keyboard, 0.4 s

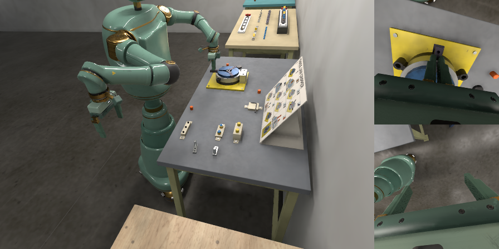R -343 531 688, 0 100 0, -32 0 -95, 110. L 112 715 1466, 0 100 0, 32 0 95, 5. Base. Camera 805, -6 63 77, 100 10 0

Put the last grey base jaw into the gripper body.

L> d9 r1 s4 x5
